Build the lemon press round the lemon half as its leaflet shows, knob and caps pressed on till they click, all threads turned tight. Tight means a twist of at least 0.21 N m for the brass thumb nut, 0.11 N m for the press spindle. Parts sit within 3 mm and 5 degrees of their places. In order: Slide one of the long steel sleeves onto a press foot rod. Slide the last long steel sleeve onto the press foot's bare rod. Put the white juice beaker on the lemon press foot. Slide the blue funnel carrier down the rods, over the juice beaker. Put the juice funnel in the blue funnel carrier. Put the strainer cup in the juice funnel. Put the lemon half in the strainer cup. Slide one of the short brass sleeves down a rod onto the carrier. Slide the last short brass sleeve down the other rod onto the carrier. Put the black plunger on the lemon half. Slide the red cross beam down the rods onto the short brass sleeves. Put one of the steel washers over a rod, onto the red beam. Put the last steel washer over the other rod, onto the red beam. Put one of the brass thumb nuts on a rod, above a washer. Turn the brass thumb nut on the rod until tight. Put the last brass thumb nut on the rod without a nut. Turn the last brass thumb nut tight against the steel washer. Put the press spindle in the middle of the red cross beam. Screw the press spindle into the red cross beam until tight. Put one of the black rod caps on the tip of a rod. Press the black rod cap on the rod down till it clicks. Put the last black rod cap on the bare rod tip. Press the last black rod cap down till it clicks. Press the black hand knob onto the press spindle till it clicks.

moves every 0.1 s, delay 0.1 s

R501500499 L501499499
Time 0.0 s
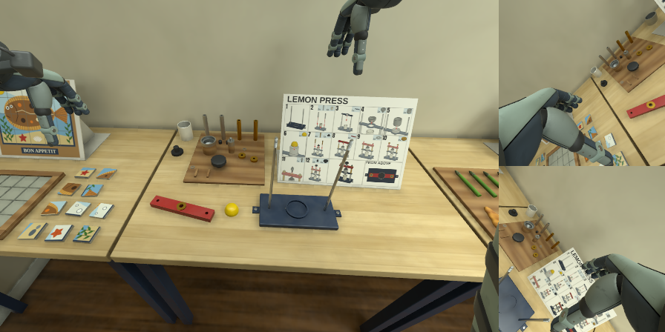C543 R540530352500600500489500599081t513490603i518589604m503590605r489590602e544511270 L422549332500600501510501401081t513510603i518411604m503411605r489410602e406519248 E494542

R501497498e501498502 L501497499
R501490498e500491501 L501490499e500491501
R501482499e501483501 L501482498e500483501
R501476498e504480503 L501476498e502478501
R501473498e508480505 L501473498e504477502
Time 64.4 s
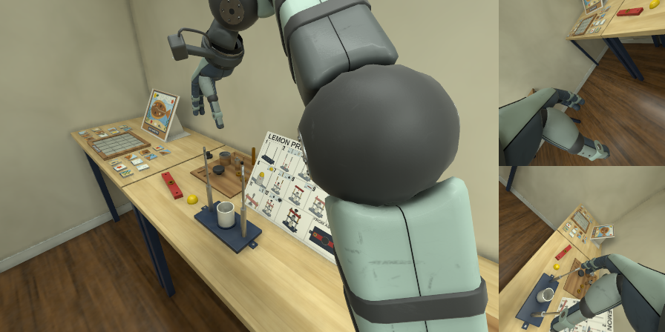C531 R479534355500600500444500583081t513490603i520589604m505590605r491535571e520515285 L392579268500600500562500422072t512503605i520418605m506419605r492466555e397537186 E466530

hold
Ri500499501r500500495
R505502499t500502501i500498501m500499500
R512505500500501500500t500507502i500495502m500496501e498497490
R523509501500503500500t500501500i500499500m500498500e499495481
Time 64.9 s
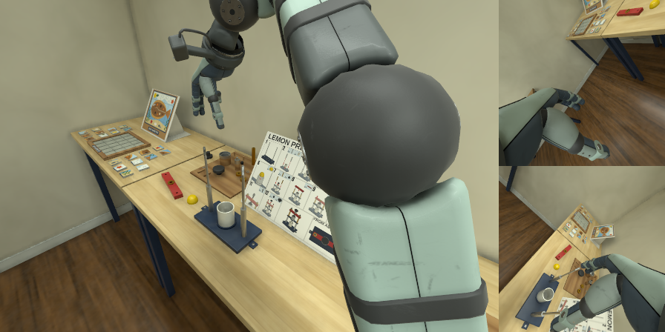C531 R481535355500600500445500583081t513491604i520587605m505589605r491534556e520515282 L392579268500600500562500422072t512503605i520418605m506419605r492466555e397537186 E466530

R536515502500505500500t500508502i500497501m500495500e497495478
R545520502500506500500t500498499i500502499m500501499e494498482
R548523502500505500500
R548524502500505500500t500496499
R547524500500505500500m500501500
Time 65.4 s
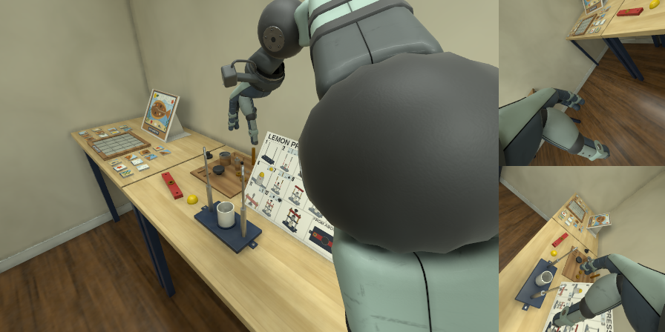C531 R501545357500600500452500588081t513493604i520584606m505587605r491534555e517513273 L392579268500600500562500422072t512503605i520418605m506419605r492466555e397537187 E466530

R547525497500505500500
R547526496500505500500e495502502
R547526494500505500500e496502506
R546527493500504499500
R545528492500503499500
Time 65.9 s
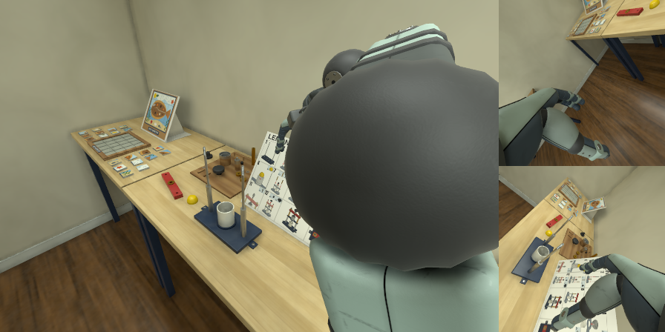C531 R527560355499600500461500592081t513491604i519584606m505588605r491534555e516514274 L392579268500600500562500422072t512503605i520418605m506419605r492466555e396537187 E466530

R545528490500503500500
R544528489500503500500
R544528488500503500500e509502518
R544528488500503500500e511503524
R543528489500503499500
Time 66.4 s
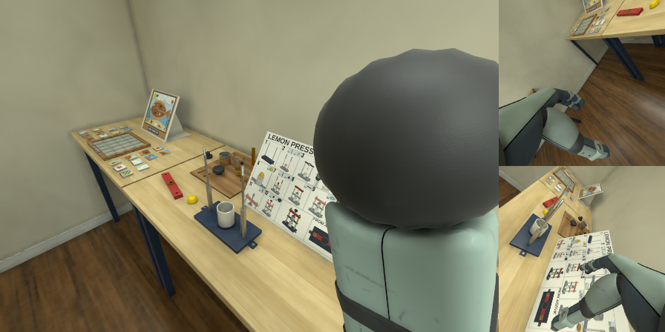C531 R554577349499600500467499594081t513491604i519584606m505588605r491534555e523514282 L392579268500600500562500422072t512503605i520418605m506419605r492466555e396537187 E466530

R543529488500503499500
R544529487499503500500
R544528488500503500500
R544528488500503500500e534507522
R544528488500503500500e536510522
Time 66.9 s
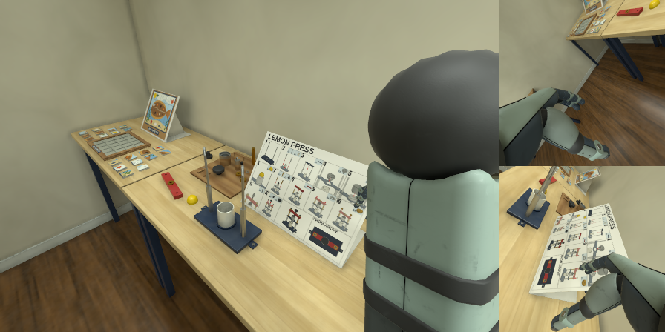C531 R578593343499600500472500596081t513491604i519584606m505588605r491534555e540515292 L392579268500600500562500422072t512503605i520418605m506419605r492466555e396537187 E466530

R543529489500503500500
R543529491500504500500e540515519
R543530495500504499500e538521522
R541531504500504499500e538523518
R538530515500504500500e536525516
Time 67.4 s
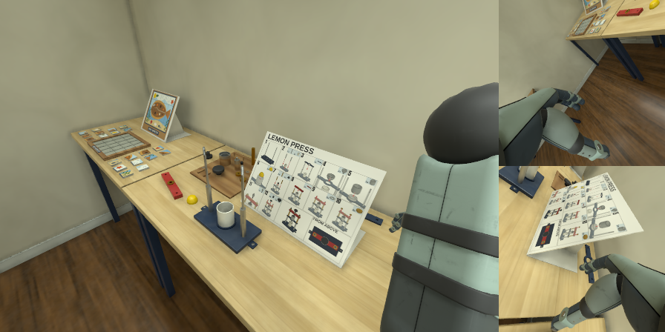C531 R601610340500600500479500598081t513491604i519584606m505588605r491534555e563524302 L392578268500600500562500422072t512503605i520418605m506419605r492466555e396537187 E466530

R530527527500505500500e526529522
R522523537500505499500e516527523
R512518545500504499500
R504514549501504500500
R500510551501504500500
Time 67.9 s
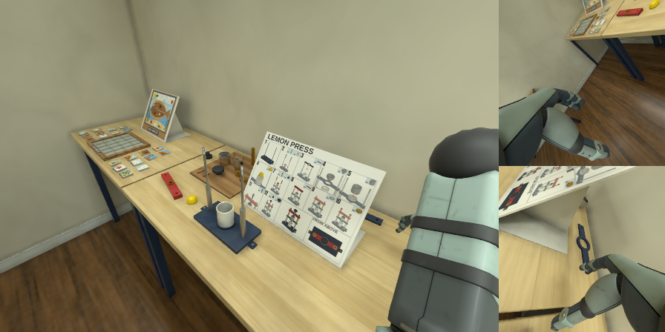C531 R612623361499600500487500599081t513491604i519584606m505588605r491534555e573538312 L392579268500600500562500422072t512503605i520418605m506419605r492466555e396538186 E466530

R498508551501504499500
R496508551501504499500
R495508552500503500500
R494508550500503500500
R491510545501503499500
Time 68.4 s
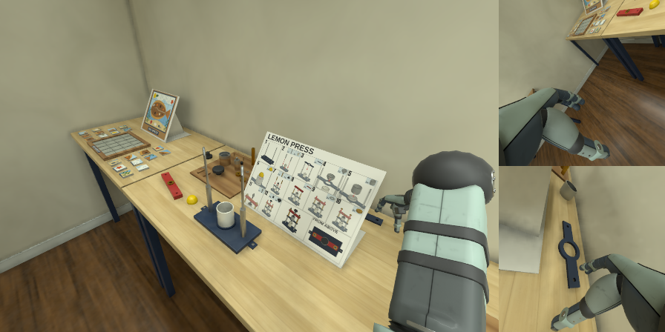C531 R611629390499600499493501600081t513491604i519584606m505588605r491534555e576551319 L392579268500600500562500422072t512503605i520418605m506419605r492466555e396538186 E466530

R489510534
R489508521
R492504509
hold
R498498500
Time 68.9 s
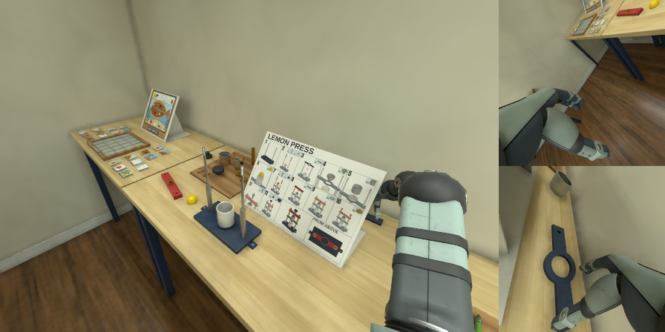C531 R607633401500600500495500600081t513491604i519584606m505588605r491534555e576559322 L392579268500600500562500422072t512503605i520418605m506419605r492466555e396538186 E466530

hold
hold
R498501501 L500500499
R494502504
R491504507
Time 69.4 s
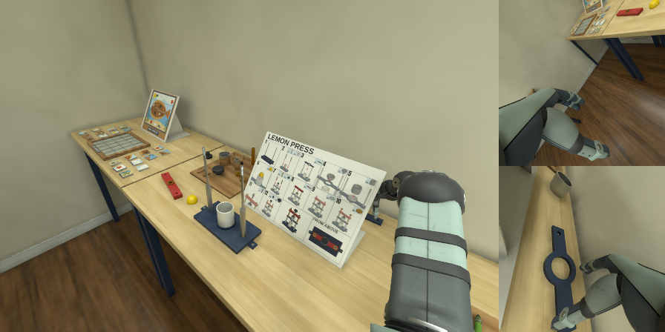C531 R606634402500600500494500600081t513491604i519584606m505588605r491534555e576560323 L392579268500600500562500422072t512503605i520418605m506419605r492466555e396538186 E466530

R489505510
R488506511
R487506512t500501500m500498500
R489506510i500502499
R493508506
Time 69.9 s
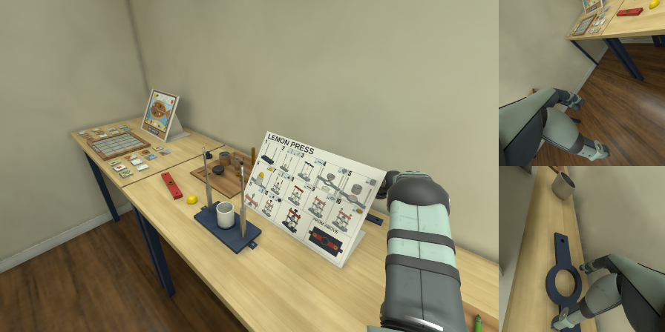C531 R600638409500600500494500600080t513492604i519583606m505587605r491534555e573565326 L392579268500600500562500422072t512503605i520418605m506419605r492466555e396537186 E466530

R496508502
R498507500
R499505499
hold
Ri501506498
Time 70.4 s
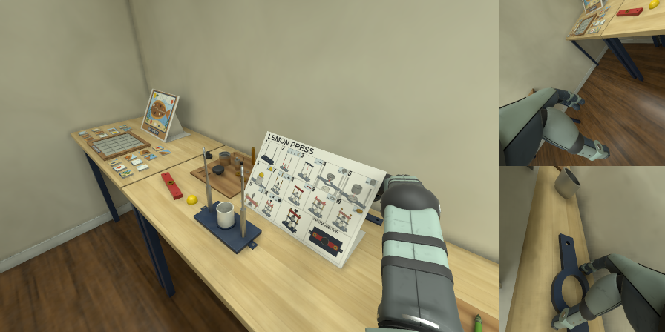C531 R599641410500600500494500600079t513492604i519582606m505586605r491534555e573568327 L392579268500600500562500422072t512503605i520418605m506419605r492466555e396538186 E466530

Rt500504501i501504499m500497501
Rt500507501i501500499m500494501
Rm500494500
R500501498t500501500m500495500
Ri500497500m500495500
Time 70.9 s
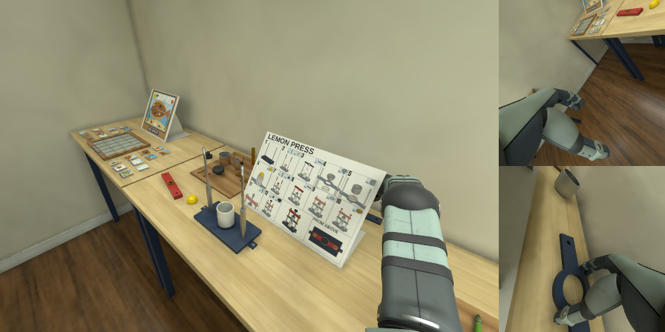C531 R599641410500600501494499600072t513496605i520580606m505582605r491534555e573568327 L392579268500600500562500422072t512503605i520418605m506419605r492466555e396537186 E466530

Ri500496500m500494501
Rt500498500i500496500
Ri500496500
Ri500496500m500495500
Ri500496500m500495500
Ri500501500
Rm500495500
Rm500495500
Rm500495500
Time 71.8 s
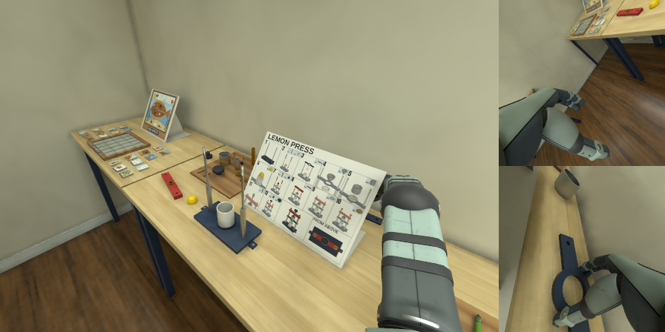C531 R599641410500600501494499600070t513495605i520578606m505576605r491534555e573568327 L392579268500600500562500422072t512503605i520418605m506419605r492466555e396537186 E466530

Ri500501500m500495501
Rm500495501
hold
Ri500501500m501500500
Rt500506501i500498500m500497500
Rt500512502i499495501m500494500r500500498
Rt500516502i499493501m500492500
Rt500513501m500491499r500500497
hold
Rr500500498
Rr500500498
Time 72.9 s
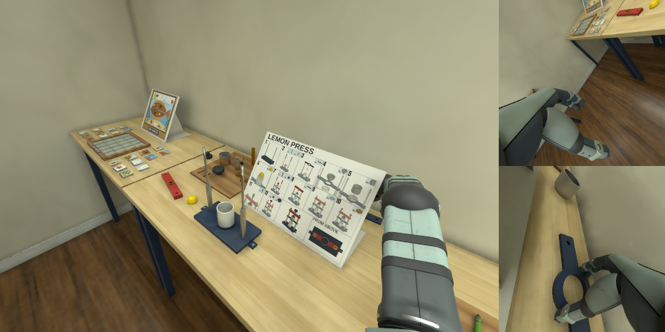C531 R599641410500600501494499600065t513499605i520576606m505576605r491534552e573568327 L392579268500600500562500422072t512503605i520418605m506419605r492466555e396537186 E466530

R501500497r500500498
R503496495
R507492492i500494500r500500498
R512488486
R517486479
R519483477i499496500r500501498
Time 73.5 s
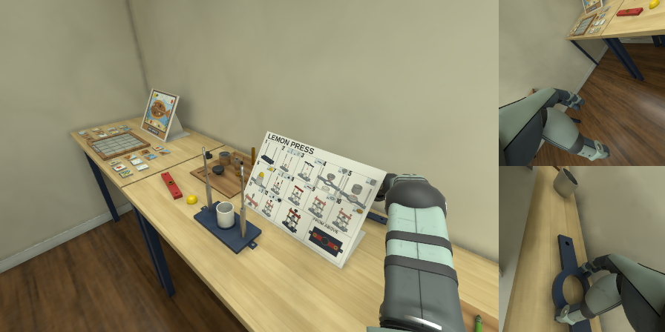C531 R603638405500600500495500600064t513499605i520575606m505576605r491534549e575563324 L392579268500600500562500422072t512503605i520418605m506419605r492466555e396537186 E466530

R520479477
R520470476
R520461475
R520457474r500501499
R521456473499501501500
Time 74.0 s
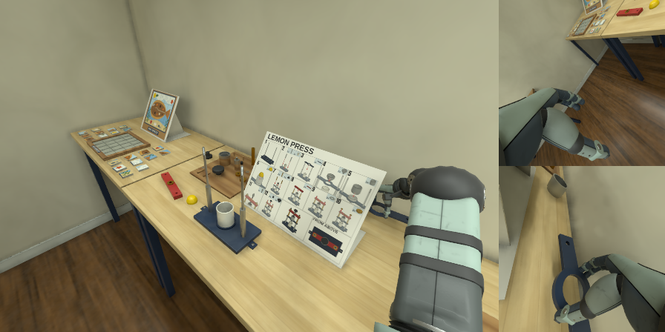C531 R615620391500600501494499600064t513499605i520576606m505576605r491535547e579550316 L392579268500600500562500422072t512503605i520418605m506419605r492466555e396538186 E466530

R521456474
R521457474500500500500
R520456474e510489481
R518455475e511494483
R512454475e509491482
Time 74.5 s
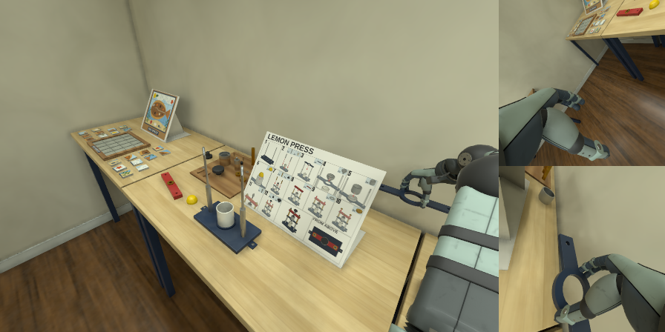C531 R626598379500600500495500600064t513499605i520576606m505576605r491536547e585542305 L392579268500600500562500422072t512503605i520418605m506419605r492466555e396537186 E466530

R504453477e505488482
R491452480500501500500e495483487
R478455484e483477492
R465462491e470472496
R457470498
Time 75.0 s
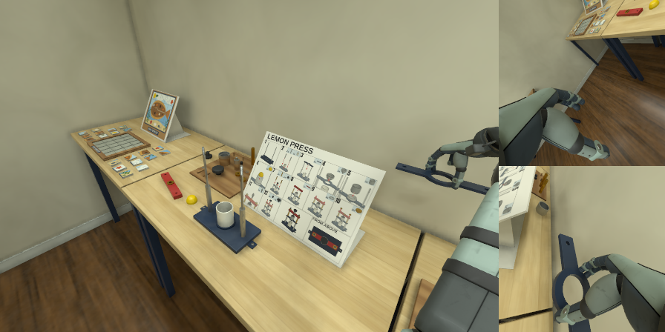C531 R619572369500600501496499600064t513499605i520576606m505576605r491536547e578530299 L392579268500600500562500422072t512503605i520418605m506419605r492466555e396537187 E466530

R451478503
R449483506500501500500
R449487507
R449489508
R449490508
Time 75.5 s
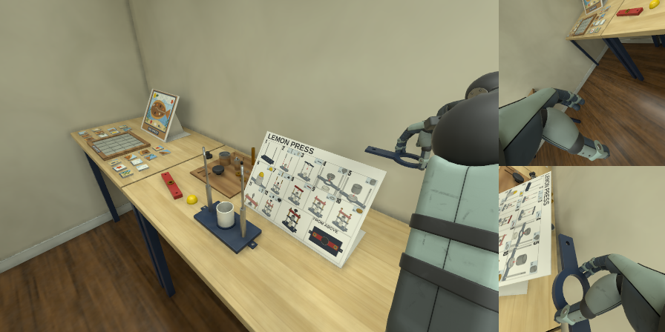C531 R595564372500600500497500600064t513499605i520576606m505576605r491536547e553520301 L392579268500600500562500422072t512503605i520418605m506419605r492466555e396537186 E466530

R449490509
R448490509
R448490508
R449490508500501500500
R450490509t499512501i500496500m500492500r500501500
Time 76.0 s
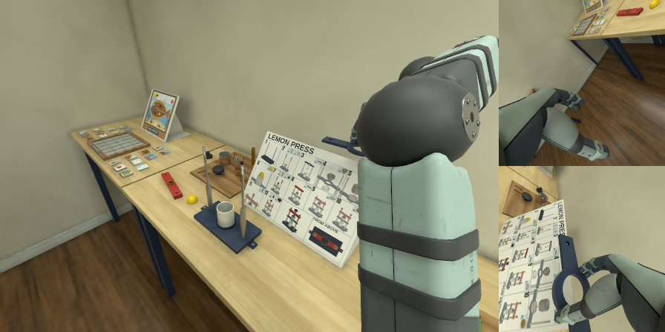C531 R566559378500600500497500600064t513499605i520576606m505576605r491536547e533519299 L392579268500600500562500422072t512503605i520418605m506419605r492466555e396537186 E466530

R450490509
R449490509
R449490509
R449490509
R450490509e487507504
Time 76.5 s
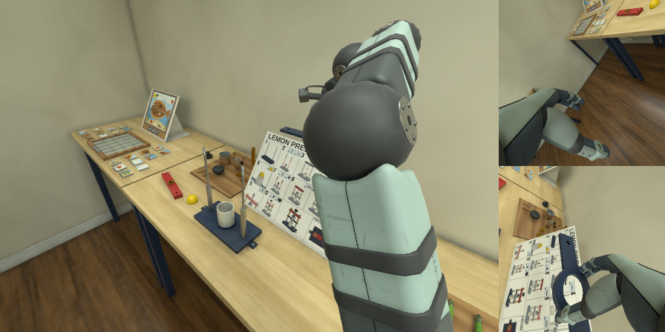C531 R537554384500600500498500600064t512499605i520575606m505576605r491536547e522520297 L393579268500600500562500422072t512503605i520418605m506419605r492466555e396537186 E466530

R450491509
R449494508
R449498507501501501500
R450505506
R450512504
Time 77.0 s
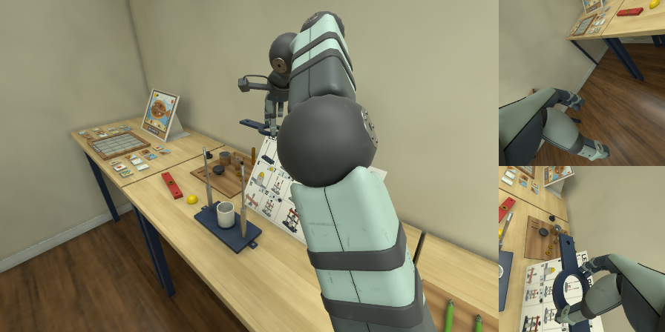C531 R508552388500600500499500600064t512499605i520575606m505576605r491536547e516525300 L393579268500600500562500422072t512503605i520418605m506419605r492466555e396537186 E466530

R452519502
R455522501
R459522500
R467521500
R482518500t501512501i499496500
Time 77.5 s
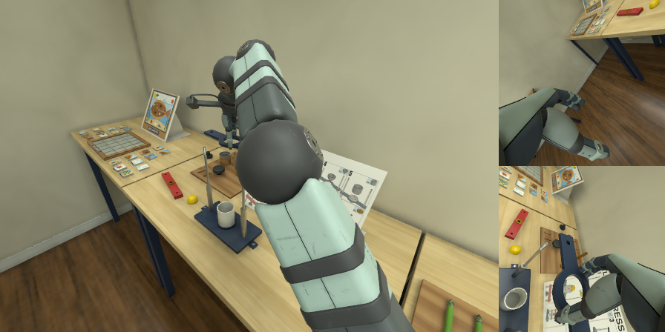C531 R482563390500600500499500600064t512499605i520575606m505576606r491536547e505532301 L393579268500600500562500422072t512503605i520418605m506419605r492466555e397537186 E466530

R495514499
R501507499
hold
hold
hold
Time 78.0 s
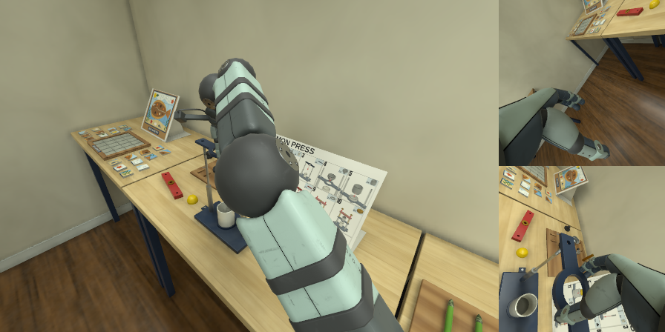C531 R479569390500600500499500600064t513499605i520576606m505576606r491536547e502533301 L393579268500600500562500422072t512503605i520418605m506419605r492466555e397537186 E466530

hold
hold
R503499498
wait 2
R502499499500500499500
R502501499500501497500
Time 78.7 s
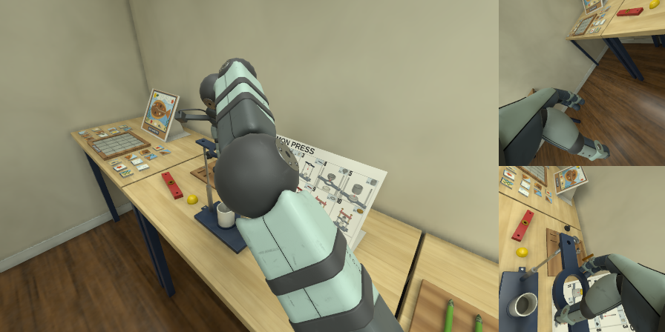C531 R479568390500600500499500600064t513499605i520576606m505576606r491536547e502533300 L393579268500600500562500422072t512503605i520418605m506419605r492466555e397537186 E466530

R501503499500502495500
R501503498
R501502498
hold
R502500499
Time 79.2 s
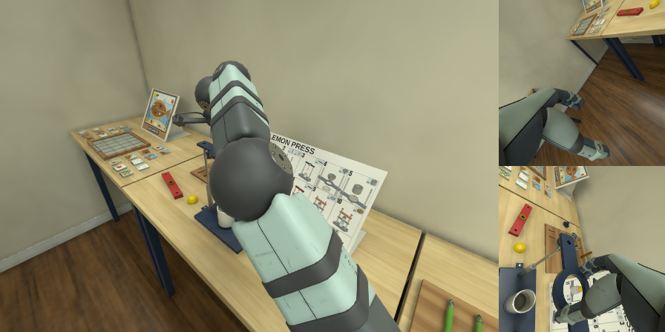C531 R479570390505600500500500600064t513499605i520576606m505576606r491536547e501534300 L393579268500600500562500422072t512503605i520418605m506419605r492466555e397537186 E466530

hold
hold
R500499500501500500500
R500499500501499500500
R501501500
R502503499
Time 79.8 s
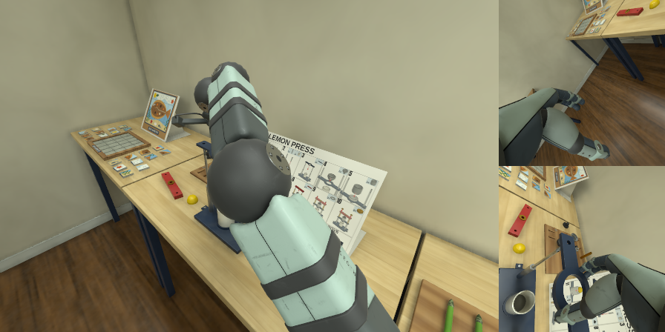C531 R479570390505600501499499600064t513499605i520576606m505576606r491536547e500534300 L393579268500600500562500422072t512503605i520418605m506419605r492466555e397537186 E466530

R502505499
R502506499
R502504499
hold
hold
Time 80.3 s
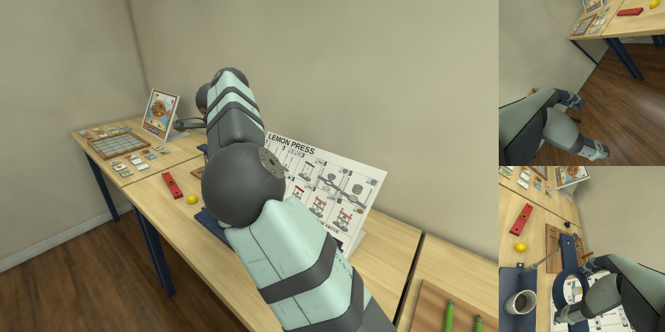C531 R479573390505600501499499600064t513499605i520576606m505576606r491536547e499535299 L393579268500600500562500422072t512503605i520418605m506419605r492466555e397537186 E466530

hold
hold
R501500500e504495497
Re507490494
Re507490494
Re507491496
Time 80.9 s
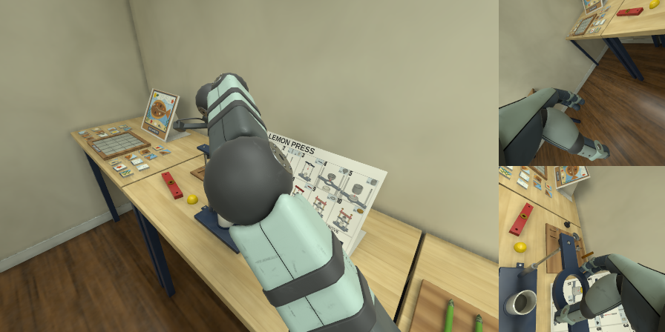C531 R479573390505600501499499600064t513499605i520575606m505575606r491536547e501531297 L393579268500600500562500422072t512503605i520418605m506419605r492466555e397537186 E466530

Re508492498
Re509493499
Re510494500
Re510495502
Re510496504
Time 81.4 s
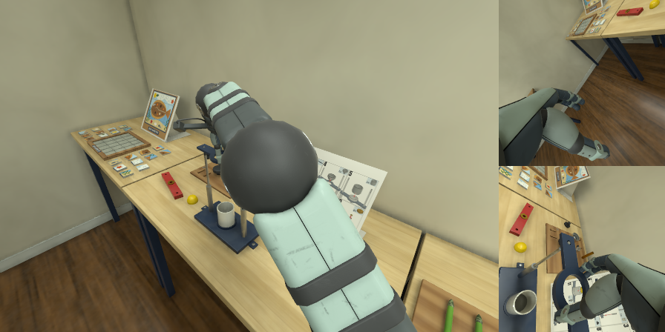C531 R479573390505600501499499600064t513499605i520575606m505575606r491536547e506527296 L393579268500600500562500422072t512503605i520418605m506419605r492466555e397537186 E466530

Re509498505
Rt499512501e509499506
R501504499
R502520499e503502506
R502536499
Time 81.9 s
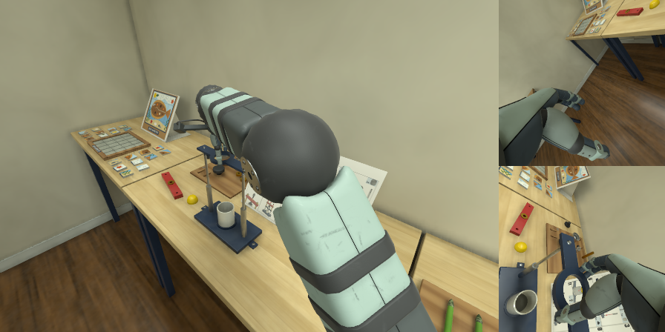C531 R479579390505600501499499600064t512499605i520575606m505575606r491536547e510526298 L393579268500600500562500422072t512503605i520418605m506419605r492466555e397537186 E466530

R502541500
R501541500
R501541499
R502539499
R502532499
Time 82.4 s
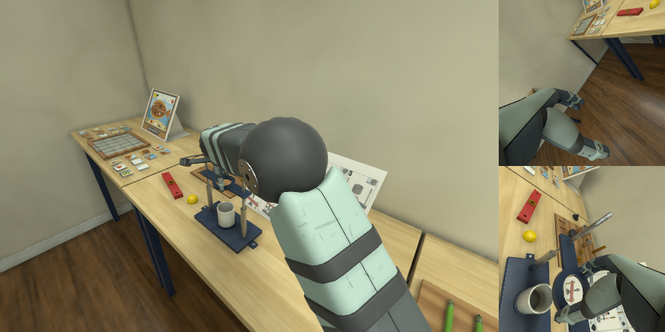C531 R479600390505600501500499600064t513499605i520575606m505575606r491536547e509530302 L393579268500600500562500422072t512503605i520418605m506419605r492466555e397537186 E466530

R501524500
R501516500
R502509499t499507501i500497500m501495499
R502504499t500502500i500499500m500499500
Rt500499500i500501500m500501500
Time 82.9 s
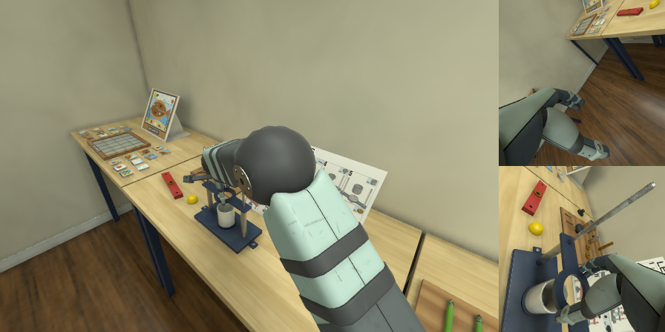C531 R479608390505600501500499600066t513498605i520576605m505576605r491536547e507532304 L393579268500600500562500422072t512503605i520418605m506419605r492466555e397537186 E466530

hold
Rt500499500i500501500m500501500
Ri500501500m500501500
Rt500497500i500504500m500504500
Rt500494498i500507500m500509500r500499503
Rt500494499i500507500m500510500r500498505
Ri500505500r500498506
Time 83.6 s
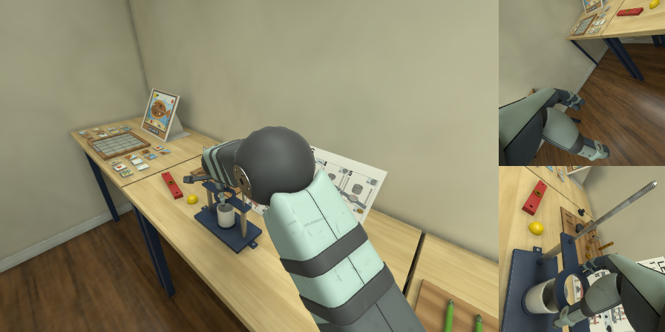C531 R479609390505600501499499600081t513491604i520584606m505586606r491535550e507532304 L393579268500600500562500422072t512503605i520418605m506419605r492466555e397537186 E466530

Ri500504500r500498506
R501497499t500501500r500499504
R501490499
R500481494500500501500r500500501
R498471482500499501500
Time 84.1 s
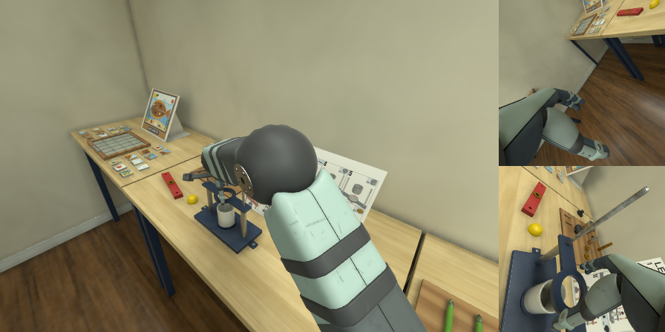C531 R479604389504600501500499600081t513492604i520586605m505588606r491534555e508530302 L393579268500600500562500422072t512503605i520418605m506419605r492466555e397537186 E466530

R497467468500497501500
R501472457499496501500
R507481451499496501500
R513491449499496501500
R515498454499497501500
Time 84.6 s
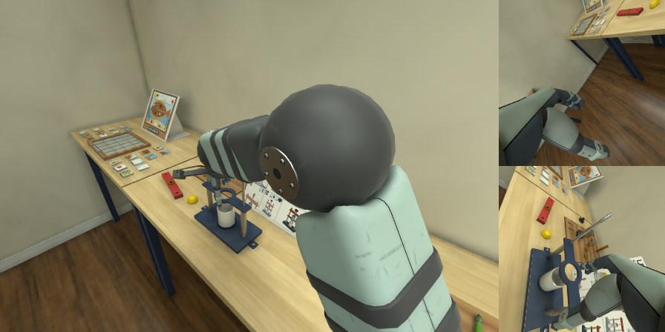C531 R482592364502600501492499600081t513492603i520586605m505588606r491534555e516516283 L393579268500600500562500422072t512503605i520418605m506419605r492466555e397537187 E466530

R513500466499498501500
R510501475499498501500e514492485
R508501478499498501500e537493510
R508500478e553496527
R513504473500498500500e554502530
